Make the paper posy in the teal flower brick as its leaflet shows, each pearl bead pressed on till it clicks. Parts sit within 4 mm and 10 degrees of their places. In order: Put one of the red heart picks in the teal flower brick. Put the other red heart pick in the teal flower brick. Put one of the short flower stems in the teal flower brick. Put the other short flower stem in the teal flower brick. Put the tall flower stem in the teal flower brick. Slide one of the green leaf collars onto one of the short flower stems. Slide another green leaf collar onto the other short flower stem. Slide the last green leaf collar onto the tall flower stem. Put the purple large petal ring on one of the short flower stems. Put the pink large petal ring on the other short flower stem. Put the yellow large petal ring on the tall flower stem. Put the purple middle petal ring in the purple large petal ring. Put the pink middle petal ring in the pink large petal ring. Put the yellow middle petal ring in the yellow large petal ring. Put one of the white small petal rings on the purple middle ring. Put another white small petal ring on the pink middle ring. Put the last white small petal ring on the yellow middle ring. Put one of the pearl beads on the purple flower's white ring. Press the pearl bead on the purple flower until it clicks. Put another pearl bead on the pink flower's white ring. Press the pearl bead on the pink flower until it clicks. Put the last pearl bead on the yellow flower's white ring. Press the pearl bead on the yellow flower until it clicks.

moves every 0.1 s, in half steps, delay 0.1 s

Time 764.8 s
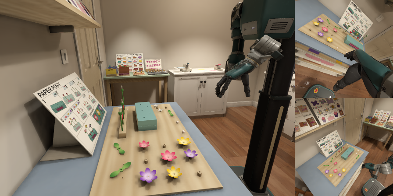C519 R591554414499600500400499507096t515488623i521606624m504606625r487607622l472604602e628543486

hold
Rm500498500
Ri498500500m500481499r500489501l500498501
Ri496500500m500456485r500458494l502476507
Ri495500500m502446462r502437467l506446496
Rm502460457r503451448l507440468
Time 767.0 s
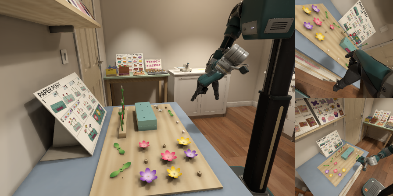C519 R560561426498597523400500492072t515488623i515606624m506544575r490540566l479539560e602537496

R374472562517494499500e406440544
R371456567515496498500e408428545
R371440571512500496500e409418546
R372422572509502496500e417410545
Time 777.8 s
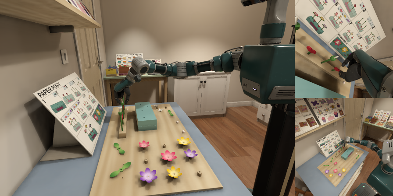C519 R462572453498598520400500490008t515530624i516562625m506544574r490541566l478539560e550541499

hold
hold
R504516498
R505532499
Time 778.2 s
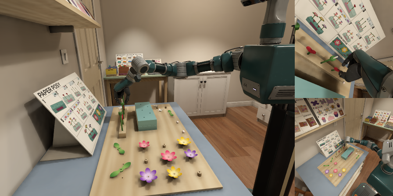C519 R462572453498598520400500490008t515530624i515563625m506544575r490540566l478539560e550540499

R505536499
R503526499
R502518497
R502510497
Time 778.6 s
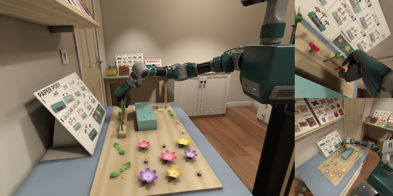C519 R463579453498598520400500490008t515530624i515563625m506544575r490540566l478539560e551544499

hold
hold
R503500499t500503500i500498500
Rt500505500i501496500
Rt500505500i501495500
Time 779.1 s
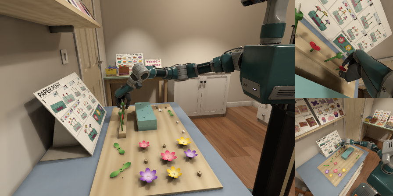C519 R463580453498598520400500490005t515533624i516561625m506543574r490540566l478539560e551544499

R501498498t500505500i501495500
Rt500504500i500496500
Rt500504500i500495500
Rt499504500i500495500
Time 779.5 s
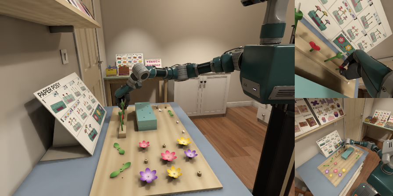C519 R463580453498598520400500490000t515538625i516556626m506543574r490540566l478539560e551544499

Rt500505500i501495500
Rt501504498i501496498m500500499l501500499
Rt501507497i501493497m500500497r500500497l501500497
hold
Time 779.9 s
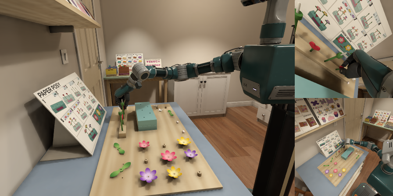C519 R463580453498598520400500490000t515539624i516554626m506544573r490540565l479539559e551544499

Rt500509498i501492498m500500497r500500497l501500497
Rt501508498m500500497r500500497l501500497
Rm500500497
Ri501491497m500500497r500500497l500500498
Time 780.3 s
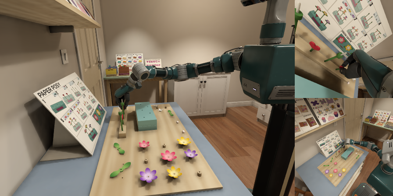C519 R463580453498598520400500490000t515540625i516554626m506544569r491540561l480539555e551544499

R501496498
R501482498m500500497r499501498l500501498
R502466497
R502454497
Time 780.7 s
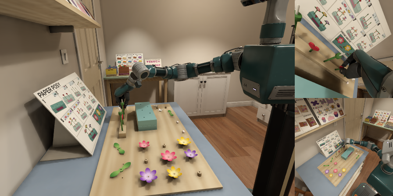C519 R463577453498598520400500490000t515539625i516554626m506544566r490541559l479540553e551543499

R505448496500498500500m500501498r500501499l500501499
R520444491e496472507
R538442483
R566448472
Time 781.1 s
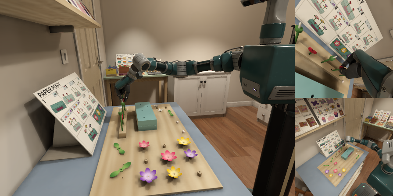C519 R466565451497598520401500489000t515539625i516554626m506545564r490542558l479541552e550538501

R588460462500498500500
R599476457
R599486457501498498500
R589498460501498498500e507500509
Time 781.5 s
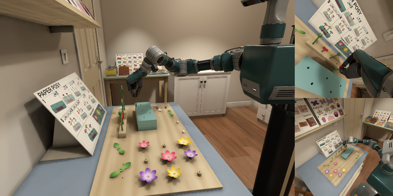C519 R486559443496598520401499488000t515539625i516554626m506545564r490542558l479541552e553538504

R577506465501498498500e507504509
R558512474501498498500
R538516483
R520512491
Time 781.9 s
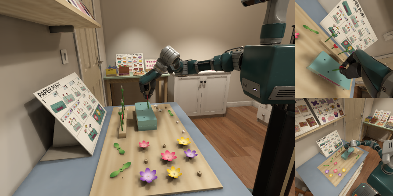C519 R498561438496598521401499487000t515539625i516554626m506545564r490542558l479541552e554539505

R508504495
hold
hold
R504506498498504503500
R504512498497508510500
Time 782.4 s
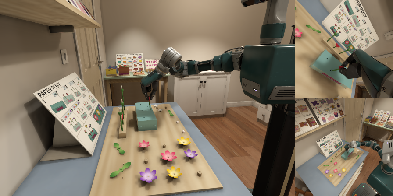C519 R499562438497598521401500487000t515539625i516554626m506545564r490542558l479541552e554540505

R504514498
R503512499
R501510498499500502500
R501508498
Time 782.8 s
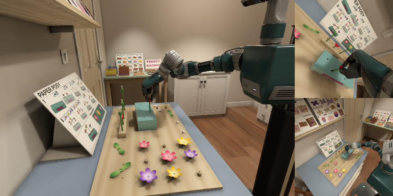C519 R499565438493598519401495490000t515539625i516554626m506545564r490542558l479541552e555542506

R502508497
R502508497
R502506497
hold
